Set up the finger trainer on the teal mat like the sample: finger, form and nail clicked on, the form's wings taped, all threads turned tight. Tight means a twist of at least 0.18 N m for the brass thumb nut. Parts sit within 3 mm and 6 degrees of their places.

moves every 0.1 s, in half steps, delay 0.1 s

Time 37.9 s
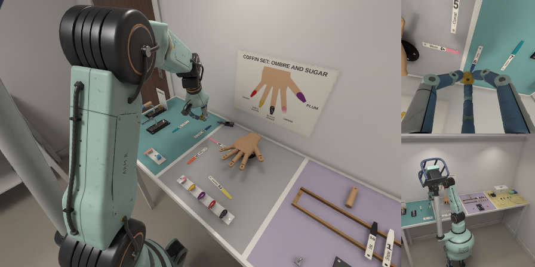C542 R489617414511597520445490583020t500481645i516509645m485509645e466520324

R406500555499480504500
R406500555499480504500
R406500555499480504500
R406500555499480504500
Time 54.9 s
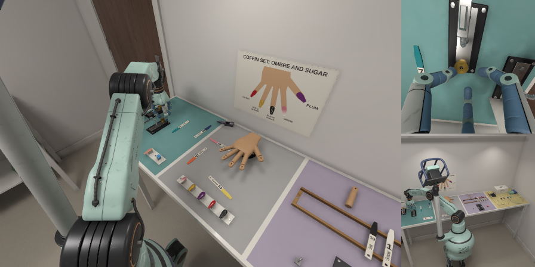C542 R442641449500600500458500591046t500467647i526515647m474515647e448559365

R458500495t500506499
R466500495t500507499
R485500484t500508499
R521498480t500503500
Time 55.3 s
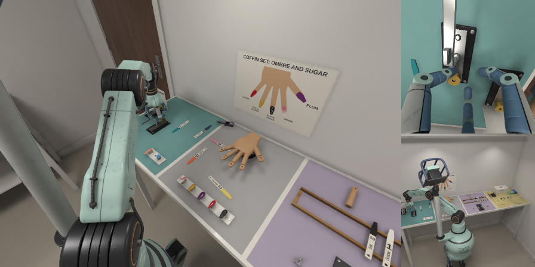C542 R434642446500600500459500591045t500469647i526515647m474515647e445556363

R550500488t500499500
R551500519
R535500546
R508502539
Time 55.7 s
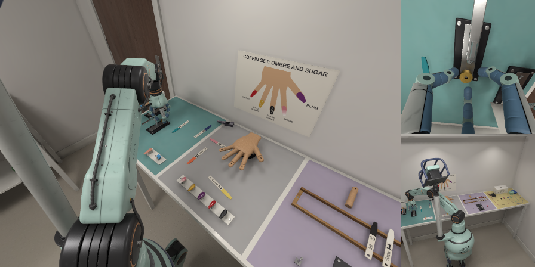C542 R442641445500600500459500591043t500471647i526515647m474515647e449555362

R485502511
R477498485
R471500473
R461500483
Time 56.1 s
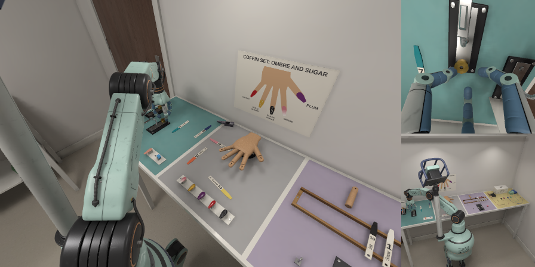C542 R442641449500600500458500591046t500467647i526515647m474515647e448559365

R458500495t500506499
R467500493t500508498
R487500485t500508498
R521498480t500503499
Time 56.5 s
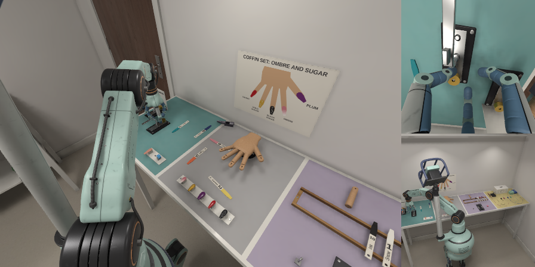C542 R434642446500600500459500591044t500471647i526515647m474515647e445555362

R550500488t500499500
R551500519
R533502546
R508502539
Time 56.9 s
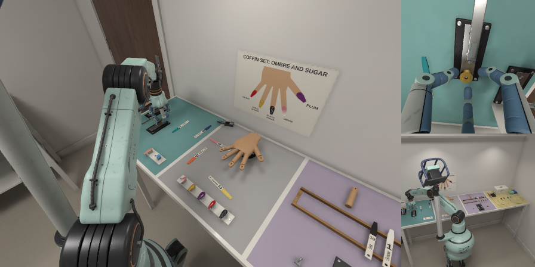C542 R442641445500600500459500591043t500471646i526515647m474515647e449555362

R485500511
R477498485
R473500474
R461500483
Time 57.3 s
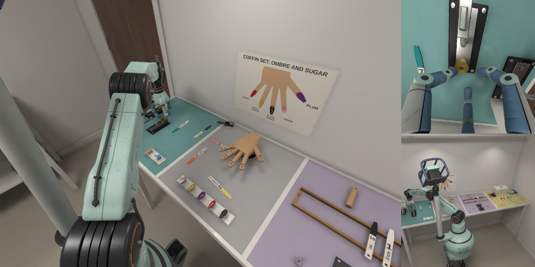C542 R442641449500600500458500591045t500468647i526515647m474515647e448559365

R454500494t500505499
R465500492t500508499
R487500485t500508499
R521498480t500502500
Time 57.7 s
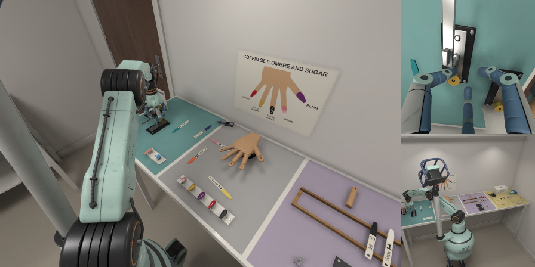C542 R434642446500600500459500591044t500471647i526515647m474515647e445555362

R548500488t500499500
R551500519t500498500
R537502547
R518502539
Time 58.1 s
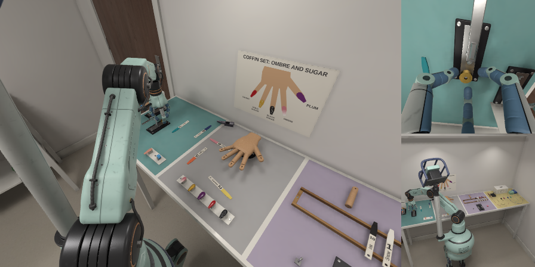C542 R442641445500600500459500591043t500471647i526515647m474515647e449555362

hold
hold
R500500498
Rt500505500i495497500m505497500
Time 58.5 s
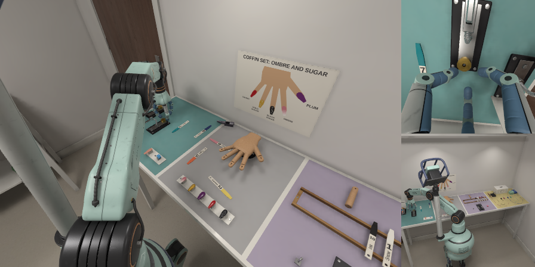C542 R444641450500600500459500591044t500470647i526515647m474515647e449560365

R499500496500492500500
R498500491500484500500t500505500
R496500491500482500500t500505499i494496498m506497498
R496500491500482500500t500501500i499499500m501500500
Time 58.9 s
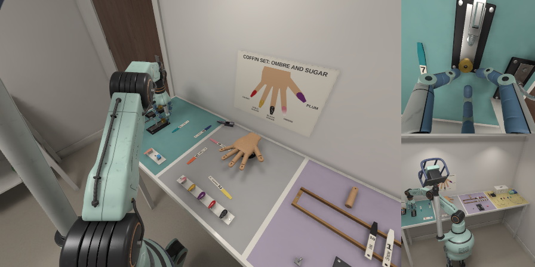C542 R444642449500600500452500588033t500475647i521512647m478512647e449558364

R496500491500482500500
R494502490500482500500
R494500490500482500500
R496500491500482500500
